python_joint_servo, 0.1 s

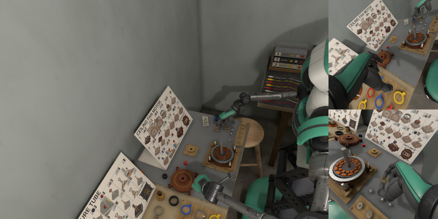R joints -1 30 -17 105 46 -52 10, 423 -132 74, -11 39 -91, 97 25 0, 8, tips 18 30 107, 18 63 108, 6 44 65, -10 41 59, -21 40 54. L joints 64 88 -86 110 108 -36 -26, 399 321 187, -11 -14 -98, -82 58 1, 55, tips 15 1 124, 15 -94 125, 6 -43 74, -10 -40 66, -22 -39 59. Torso joints 357. Base. Camera 238 836 1235, 37 -62 -70, -91 -39 -13
right.servo_j([-0.013, 0.524, -0.303, 1.828, 0.795, -0.915, 0.172])
right.gripper.move(0.008)
right.move_thumb(0.018, 0.030, 0.107)
right.move_index(0.018, 0.063, 0.108)
right.move_middle(0.006, 0.044, 0.065)
right.move_ring(-0.010, 0.041, 0.059)
right.move_little(-0.021, 0.040, 0.054)
left.servo_j([1.115, 1.544, -1.494, 1.912, 1.888, -0.636, -0.462])
left.gripper.move(0.055)
left.move_thumb(0.015, 0.001, 0.124)
left.move_index(0.015, -0.094, 0.125)
left.move_middle(0.006, -0.043, 0.074)
left.move_ring(-0.010, -0.040, 0.066)
left.move_little(-0.022, -0.039, 0.059)
torso.move(0.357)
base.move(0.000, 0.000, 0.000)

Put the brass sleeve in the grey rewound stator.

right.servo_j([0.025, 0.455, -0.359, 1.900, 0.663, -0.994, 0.292])
right.gripper.move(0.000)
right.move_thumb(0.018, 0.032, 0.106)
right.move_index(0.019, 0.058, 0.106)
right.move_middle(0.006, 0.045, 0.063)
right.move_ring(-0.011, 0.042, 0.058)
right.move_little(-0.021, 0.041, 0.052)
left.servo_j([1.115, 1.544, -1.494, 1.911, 1.890, -0.636, -0.463])
left.move_thumb(0.015, 0.002, 0.125)
left.move_middle(0.006, -0.044, 0.073)
left.move_ring(-0.010, -0.041, 0.065)
left.move_little(-0.021, -0.039, 0.059)
